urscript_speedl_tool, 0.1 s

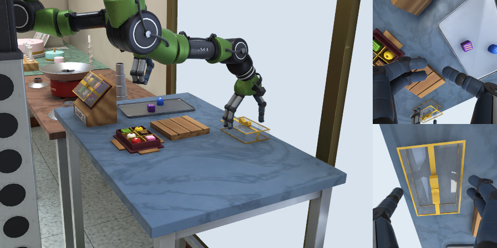R 196 444 1283, -1 100 0, -88 -1 -48, 109, tips 0 -64 146, 12 63 147, -12 63 147. L -131 358 1390, 0 100 0, 29 0 96, 22, tips 0 20 129, 12 -19 130, -12 -19 131. Base. Camera 490, 1 34 94, 100 -2 0

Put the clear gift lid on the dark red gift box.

speedl(in_tool([0.003, 0.002, 0.010, -0.05, 0.00, -0.08]), a=5) # right
rq_move(34) # right
set_thumb([0.000, 0.000, 0.000]) # right
set_index([0.000, 0.000, 0.000]) # right
set_middle([0.000, 0.000, 0.000]) # right
speedl(in_tool([0.000, 0.000, 0.000, 0.00, 0.00, 0.00]), a=5) # left
rq_move(209) # left
set_thumb([0.000, 0.000, 0.000]) # left
set_index([0.000, 0.000, 0.000]) # left
set_middle([0.000, 0.000, 0.000]) # left
set_base([0.000, 0.000, 0.00])
